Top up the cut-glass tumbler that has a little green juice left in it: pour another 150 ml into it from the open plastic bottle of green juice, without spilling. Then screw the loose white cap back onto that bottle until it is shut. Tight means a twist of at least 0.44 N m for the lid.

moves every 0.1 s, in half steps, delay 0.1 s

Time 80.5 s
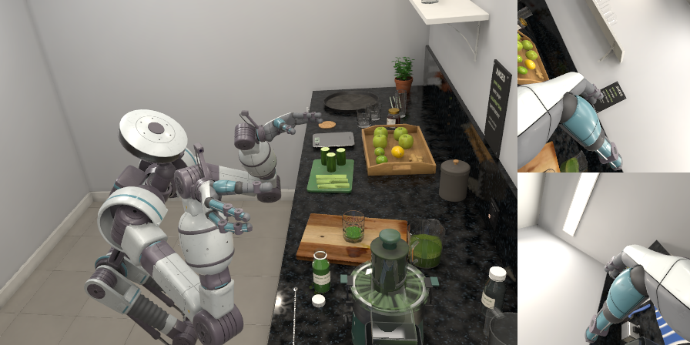C528 R481637468594497465465500406119t521486652i530630654m506630655e440752493 L523666638567484427427502432119t521513652i530370654m506370654e481774716

hold
R498494501e523498523 L498494501e500518459
R496478502e556488561 L497478499e493536392
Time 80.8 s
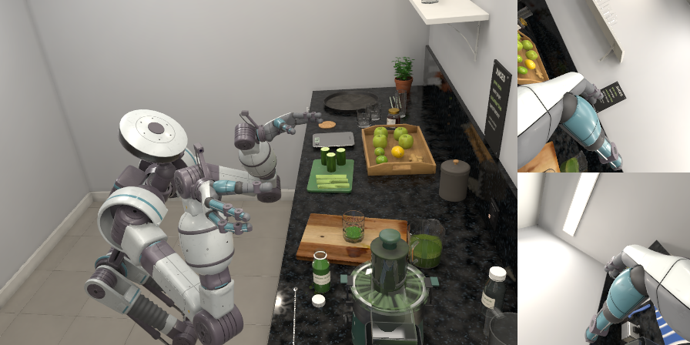C528 R481637468594497465465499406119t521486652i530630654m506630655e440752493 L523666639567484427427503432119t521513652i530370654m506370654e481774716

R497462499e578468591 L499462498e485534343
R499448498e579450599 L500450500e480514330
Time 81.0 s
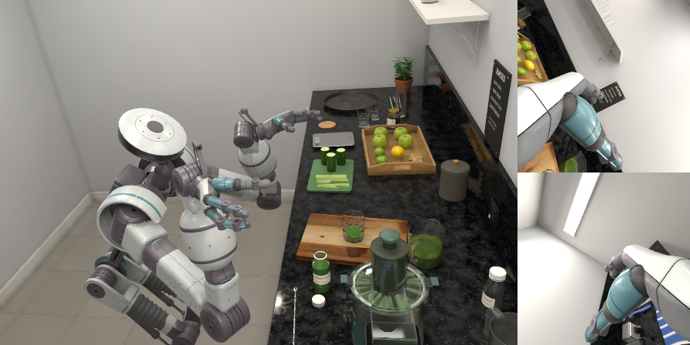C528 R480633468594497466466499406119t521486652i530630654m506630655e445751498 L522662638566484427426503432119t521513652i530370654m506370654e480777706

R497442499499502498500e572438598 L498444501e478492336
R496442502e560436590 L498444501e476478356
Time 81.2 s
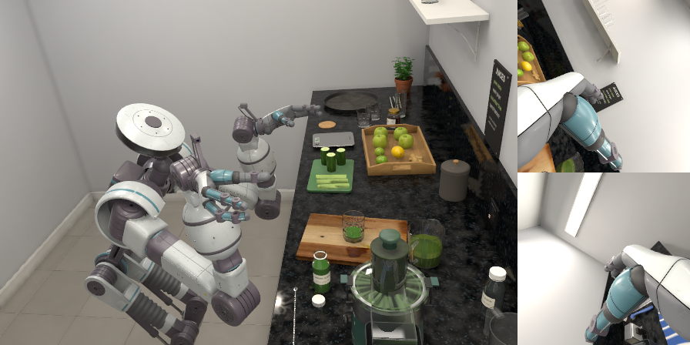C528 R480628468594497466466499406119t521486652i530630654m506630655e453746508 L522657639566484427426503433119t521514652i530370654m506370654e479778689

R500452500e547442580 L500450500e470472378
R502460499e542442582 L504460498e463472383
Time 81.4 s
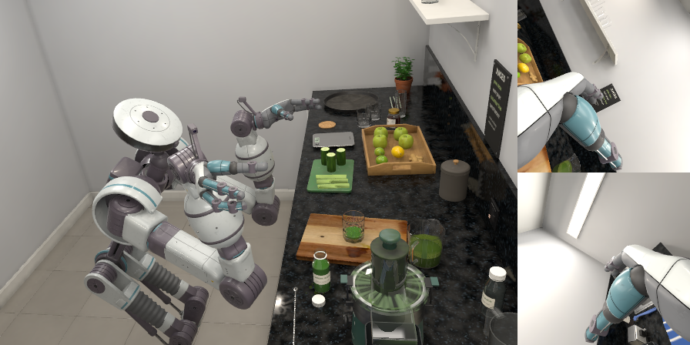C528 R480622468594496466466499406119t521486652i530630654m506630655e460739517 L522651639566484427426503433119t521514652i530370654m506370654e477776674

R504468498e539448586 L504470498e454474383
R506484499501502502500e535460587 L504486498e448484388
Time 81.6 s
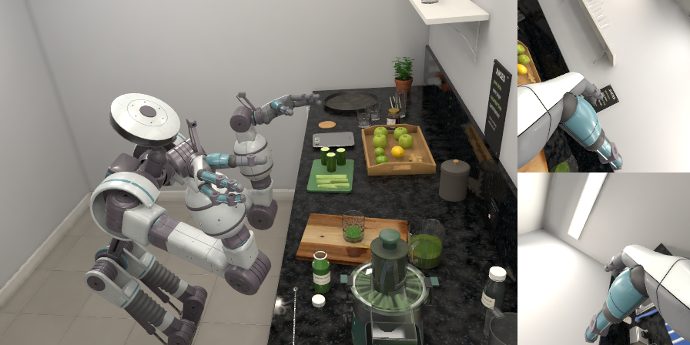C528 R480618468594496466466499406119t521486652i530630654m506630655e464733525 L522647639566484427426503433119t521514652i530370654m506370654e473772663

R506498499e524478561 L504498498e462494421
Le484500461
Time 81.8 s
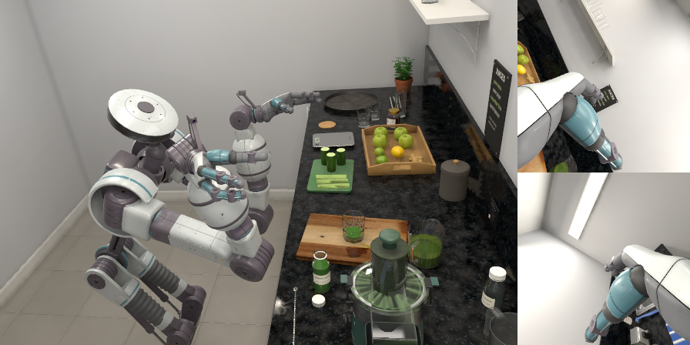C528 R481616468594497466465499406119t521486652i530630654m506630655e467728534 L522646639566484427426503432119t521514652i530370654m506370654e468770651

hold
L500496500500500500500
